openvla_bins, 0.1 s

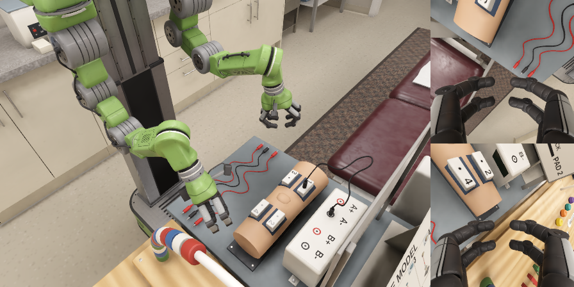R 19 204 742, 47 84 26, 12 24 -96, 22, tips 19 -19 131, 18 19 131, -18 19 131, -18 -19 131. L 225 -67 973, 32 64 70, -92 4 38, 22, tips 19 19 131, 18 -19 130, -18 -19 130, -18 19 130. Base. Camera 1566, -7 -71 -70

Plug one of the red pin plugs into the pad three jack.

128 128 128 128 128 128 45 128 128 128 128 128 128 128 128 128 128 128 128 126 131 140 146 129 134 45 128 128 128 128 128 128 128 128 128 128 128 128 128 128 128
